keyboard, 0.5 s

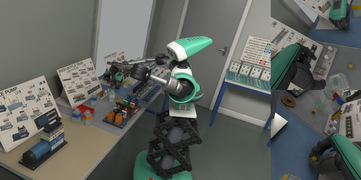R -12 865 1875, 0 100 1, -41 1 -91, 7, tips 15 34 125, 24 56 126, 7 57 126, -10 40 66, -21 39 60. L -84 741 1648, -1 100 0, 47 0 -89, 37, tips 15 -11 125, 15 -84 125, 6 -43 74, -10 -40 66, -21 -39 60. Base. Camera 882, 7 42 91, 99 -17 0

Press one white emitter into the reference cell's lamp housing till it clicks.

R> d1 r55 s8 x7 thumb 1 10 -4 index -2 -3 -1 middle -1 -3 -3 ring 0 0 -4 little 1 1 -4 L> a14 f9 w27 q3 x21 thumb 0 -7 0 index 0 12 0
